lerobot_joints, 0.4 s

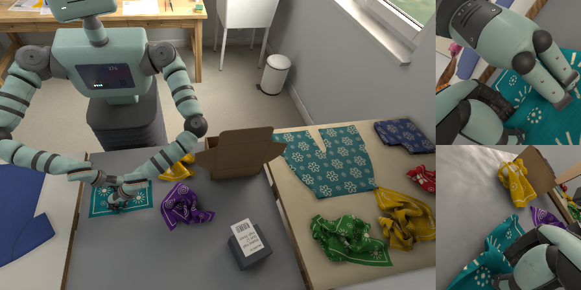R joints 69 39 -80 96 93 -45 -17, 442 2 794, 10 1 -99, -5 100 1, 17, tips 12 24 105, 17 54 106, 4 52 106. L joints 69 34 -74 80 101 -49 -26, 513 3 793, 10 0 -99, -5 100 -1, 16, tips 12 -25 104, 17 -54 105, 3 -53 105. Torso joints 235. Base. Camera 908 277 1704, -58 14 -80, 15 99 6
{"right_j1.pos": 69.1, "right_j2.pos": 39.2, "right_j3.pos": -79.8, "right_j4.pos": 95.6, "right_j5.pos": 92.8, "right_j6.pos": -45.0, "right_j7.pos": -17.4, "right_grip.pos": 21, "right_thumb_x.pos": 12.5, "right_thumb_y.pos": 23.7, "right_thumb_z.pos": 105.0, "right_index_x.pos": 17.3, "right_index_y.pos": 54.3, "right_index_z.pos": 105.7, "right_middle_x.pos": 3.6, "right_middle_y.pos": 52.4, "right_middle_z.pos": 105.5, "left_j1.pos": 68.7, "left_j2.pos": 34.2, "left_j3.pos": -73.5, "left_j4.pos": 79.6, "left_j5.pos": 101.2, "left_j6.pos": -49.0, "left_j7.pos": -26.4, "left_grip.pos": 20, "left_thumb_x.pos": 12.3, "left_thumb_y.pos": -24.7, "left_thumb_z.pos": 104.4, "left_index_x.pos": 17.4, "left_index_y.pos": -54.2, "left_index_z.pos": 105.4, "left_middle_x.pos": 3.5, "left_middle_y.pos": -52.8, "left_middle_z.pos": 105.4, "t1.pos": 235.2, "forward.pos": 0.0, "left.pos": 0.0, "turn_left.pos": 0.0}

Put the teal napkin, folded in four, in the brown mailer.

{"right_j1.pos": 69.0, "right_j2.pos": 39.2, "right_j3.pos": -79.9, "right_j4.pos": 95.5, "right_j5.pos": 92.7, "right_j6.pos": -45.0, "right_j7.pos": -17.4, "right_grip.pos": 0, "right_thumb_x.pos": 13.3, "right_thumb_y.pos": 34.9, "right_thumb_z.pos": 101.9, "right_index_x.pos": 17.3, "right_index_y.pos": 46.2, "right_index_z.pos": 103.6, "right_middle_x.pos": 3.6, "right_middle_y.pos": 46.8, "right_middle_z.pos": 104.5, "left_j1.pos": 68.6, "left_j2.pos": 34.2, "left_j3.pos": -73.6, "left_j4.pos": 79.4, "left_j5.pos": 101.0, "left_j6.pos": -49.0, "left_j7.pos": -26.4, "left_grip.pos": 0, "left_thumb_x.pos": 13.4, "left_thumb_y.pos": -35.1, "left_thumb_z.pos": 101.5, "left_index_x.pos": 17.4, "left_index_y.pos": -46.2, "left_index_z.pos": 103.5, "left_middle_x.pos": 3.5, "left_middle_y.pos": -48.2, "left_middle_z.pos": 103.4, "t1.pos": 234.9, "forward.pos": -0.1, "left.pos": 0.1, "turn_left.pos": 0.0}
